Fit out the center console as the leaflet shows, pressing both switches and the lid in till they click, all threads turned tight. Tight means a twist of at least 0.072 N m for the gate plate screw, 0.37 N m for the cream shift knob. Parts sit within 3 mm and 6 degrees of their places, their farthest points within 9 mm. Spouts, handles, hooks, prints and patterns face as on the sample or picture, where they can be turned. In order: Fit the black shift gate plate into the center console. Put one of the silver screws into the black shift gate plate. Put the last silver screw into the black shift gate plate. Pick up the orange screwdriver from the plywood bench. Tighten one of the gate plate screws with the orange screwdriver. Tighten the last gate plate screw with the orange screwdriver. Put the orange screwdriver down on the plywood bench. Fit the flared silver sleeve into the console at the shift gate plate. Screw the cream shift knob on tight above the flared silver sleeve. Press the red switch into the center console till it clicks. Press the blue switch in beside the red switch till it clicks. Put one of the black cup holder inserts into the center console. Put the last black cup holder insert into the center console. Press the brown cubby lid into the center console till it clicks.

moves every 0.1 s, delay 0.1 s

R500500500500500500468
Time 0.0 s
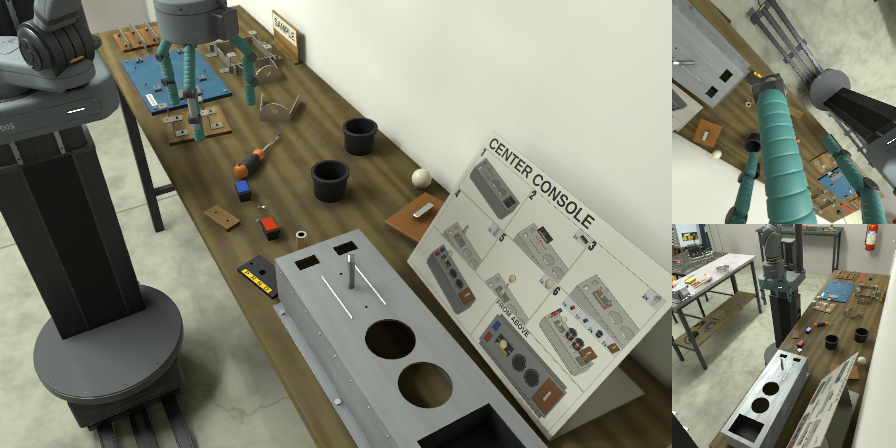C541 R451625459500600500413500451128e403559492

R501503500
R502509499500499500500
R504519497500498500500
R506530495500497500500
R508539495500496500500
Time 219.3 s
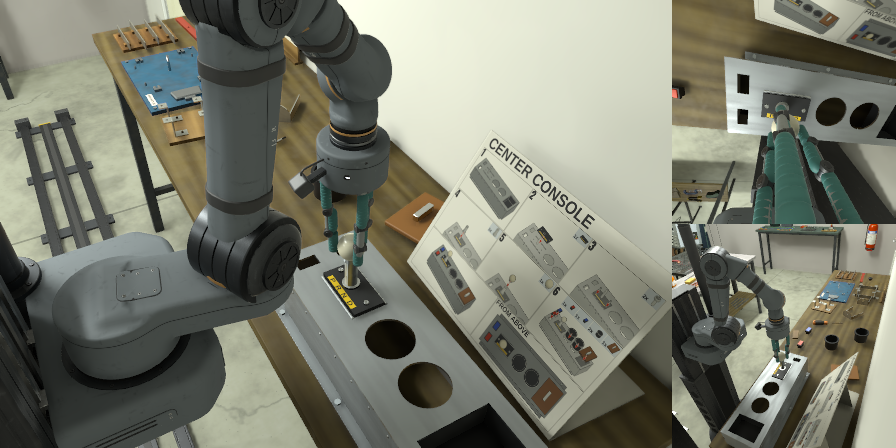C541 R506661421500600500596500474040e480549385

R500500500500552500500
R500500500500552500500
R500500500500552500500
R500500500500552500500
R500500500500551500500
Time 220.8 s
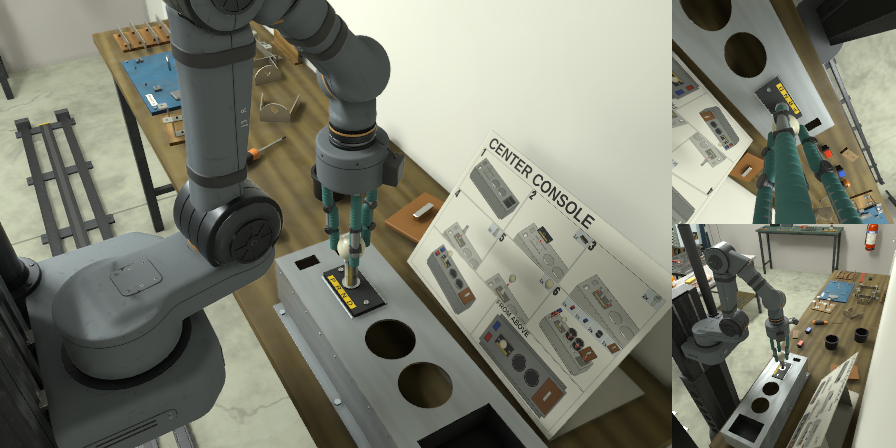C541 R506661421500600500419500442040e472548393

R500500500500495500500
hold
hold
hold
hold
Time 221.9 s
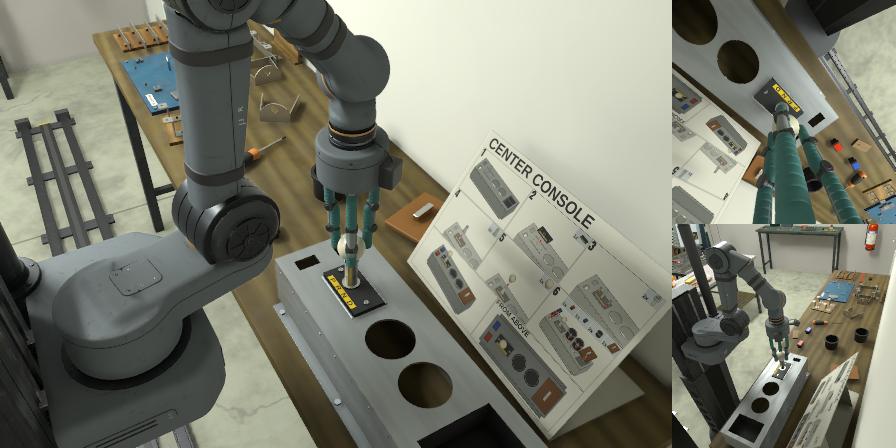C541 R506661421500600500413500451040e471548394

hold
R500500500500505500500
R500500500500507500500
R500500500500508500500
R500500500500508500500
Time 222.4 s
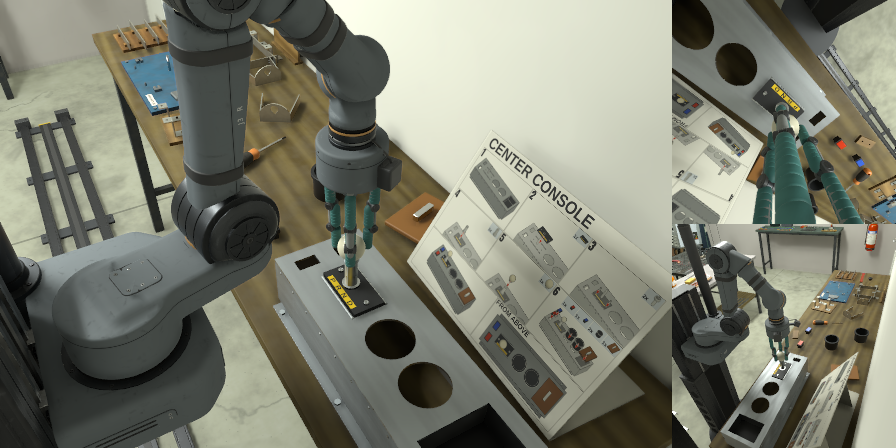C541 R506661421500600500410500456040e471548394

hold
hold
R500500500500504500516
hold
hold
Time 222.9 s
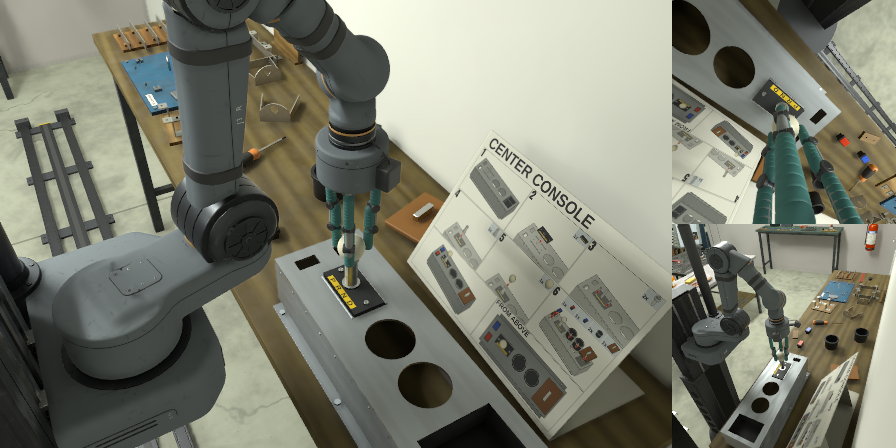C541 R506661421500600500408500461040e471548394

R500500500500501500500
hold
hold
hold
hold
R500494500
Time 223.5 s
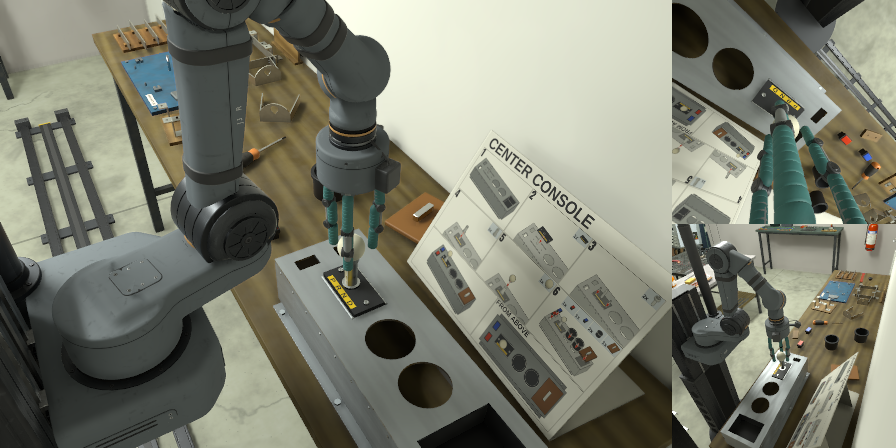C541 R506661421500600500407500463056e471548394

R500486500
R500474500500498500500
R498466502500495500494
R490476515500491500500
R481493530500488500500
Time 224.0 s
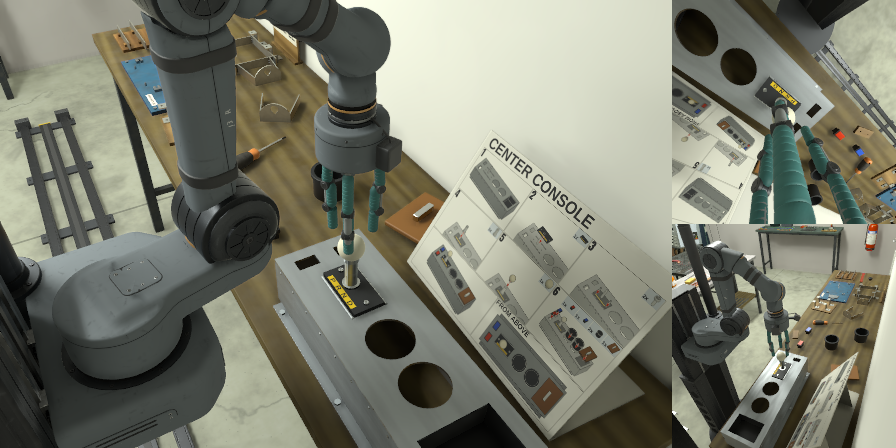C541 R506651422501600500408501460055e465548389

R476509539499489501500
R474518541500492501500
R474522539500493500500
R474523538501493500500
R474523539501493500500
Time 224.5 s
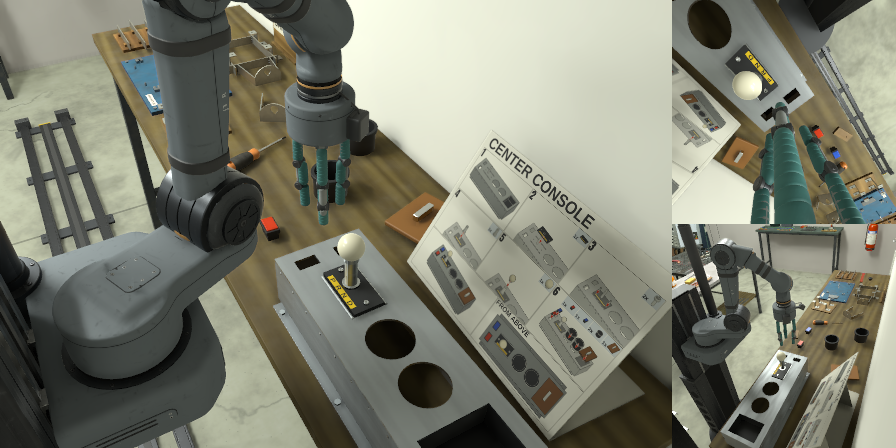C541 R493655441500600499417500444050e464549401

R475523540501492500500
R475524539501492500500
R475524538501493500500
R476525538501493500500
R477528538502493500500
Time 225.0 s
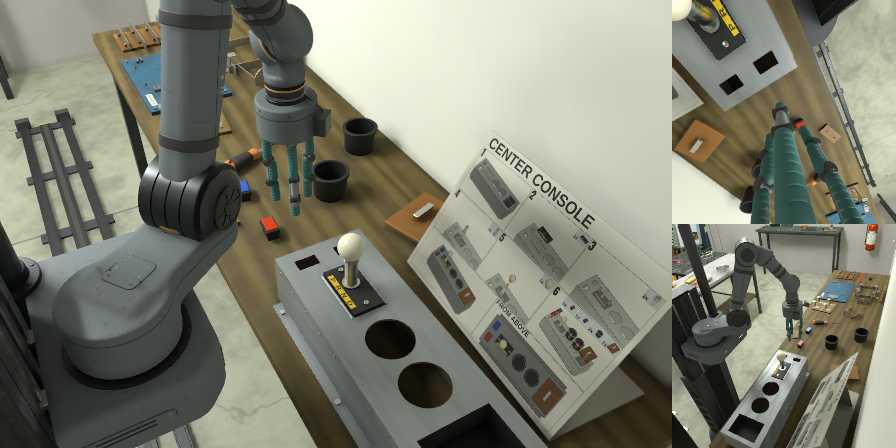C541 R479668461500600499426499433050e463553424

R478532535502492500500
R480535530501492500500
R486538522501491500500
R492538515502492500500
R497529507502494500500
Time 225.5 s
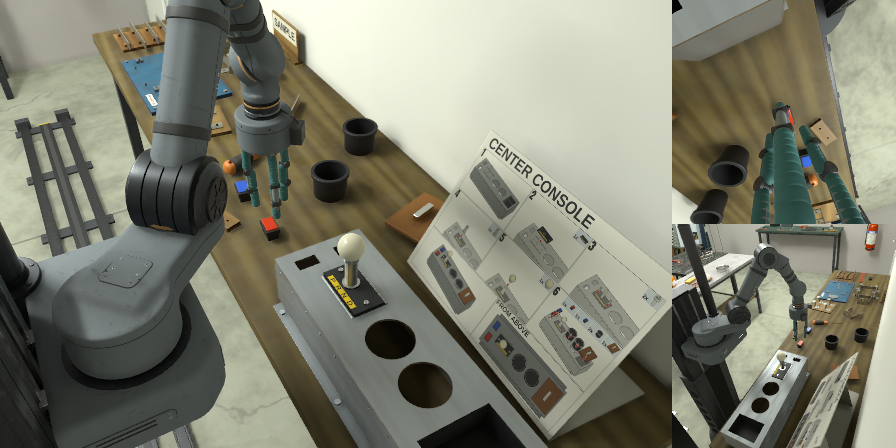C541 R468687478501600498437499422050e460564446

R500517502
R500508500
hold
hold
hold
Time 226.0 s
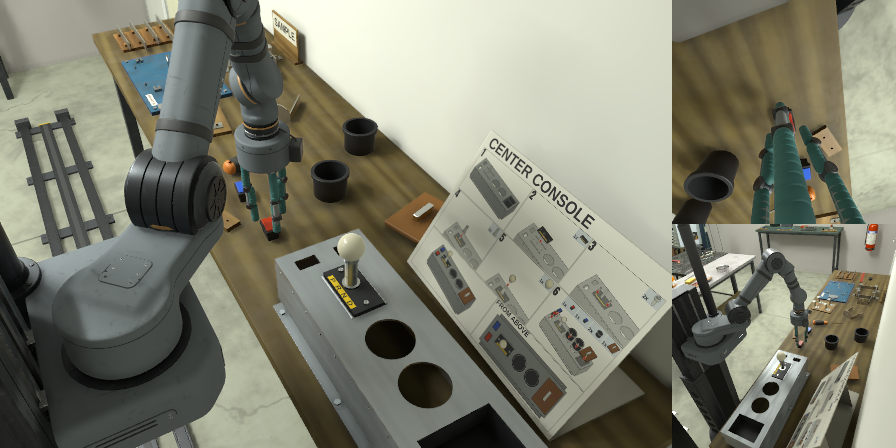C541 R467695480501600500441500419050e461570452

R500503498500499501500
R500506496
R500509496
R500510498500499500500
R500509499
